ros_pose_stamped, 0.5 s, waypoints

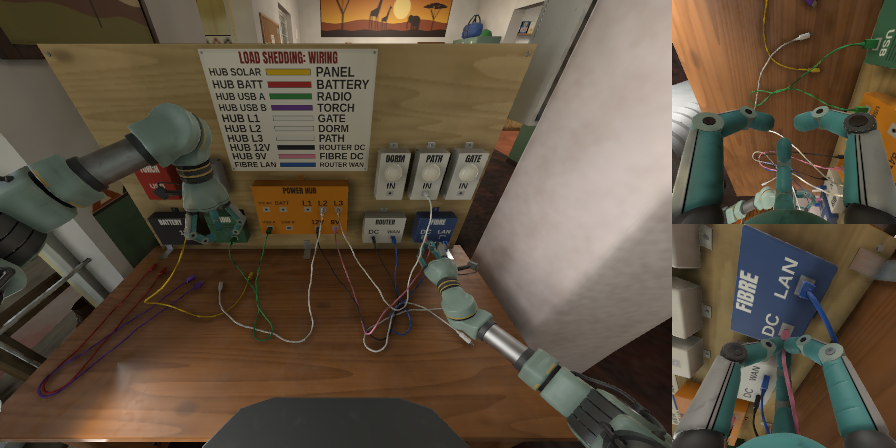R 685 -315 98, 100 4 6, 5 18 -98, 1, tips 0 -9 145, 7 4 144, -7 4 145. L 533 278 268, 1 0 -100, 86 50 1, 26, tips 0 21 132, 18 -10 132, -18 -10 132. Base. Head 0 36. Camera 113 0 609, 81 0 -59, 0 -100 0
right_pose: {position: {x: 0.6853, y: -0.3147, z: 0.0978}, orientation: {x: -0.451, y: 0.517, z: -0.456, w: 0.567}}
right_gripper: {position: 0.0011}
right_thumb: {thumb_x: 0.0000, thumb_y: -0.0087, thumb_z: 0.1447}
right_index: {index_x: 0.0072, index_y: 0.0043, index_z: 0.1441}
right_middle: {middle_x: -0.0074, middle_y: 0.0042, middle_z: 0.1445}
left_pose: {position: {x: 0.5331, y: 0.2779, z: 0.2681}, orientation: {x: 0.498, y: 0.867, z: 0.002, w: 0.002}}
left_gripper: {position: 0.0257}
left_thumb: {thumb_x: 0.0000, thumb_y: 0.0208, thumb_z: 0.1321}
left_index: {index_x: 0.0180, index_y: -0.0100, index_z: 0.1322}
left_middle: {middle_x: -0.0185, middle_y: -0.0105, middle_z: 0.1321}
base: {forward: 0.0000, left: 0.0000, turn_left: 0.000}
head: {pan: 0.001, tilt: 0.628}

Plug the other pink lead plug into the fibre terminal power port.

right_pose: {position: {x: 0.7013, y: -0.3147, z: 0.0978}, orientation: {x: -0.451, y: 0.517, z: -0.456, w: 0.567}}
right_gripper: {position: 0.0000}
right_thumb: {thumb_x: 0.0000, thumb_y: 0.0025, thumb_z: 0.1384}
right_index: {index_x: -0.0086, index_y: -0.0047, index_z: 0.1333}
right_middle: {middle_x: 0.0085, middle_y: -0.0055, middle_z: 0.1336}
left_pose: {position: {x: 0.5330, y: 0.2771, z: 0.2685}, orientation: {x: 0.497, y: 0.868, z: 0.002, w: 0.002}}
left_thumb: {thumb_x: 0.0000, thumb_y: 0.0207, thumb_z: 0.1321}
left_index: {index_x: 0.0181, index_y: -0.0100, index_z: 0.1322}
left_middle: {middle_x: -0.0184, middle_y: -0.0104, middle_z: 0.1322}
base: {forward: 0.0001, left: -0.0001, turn_left: 0.000}
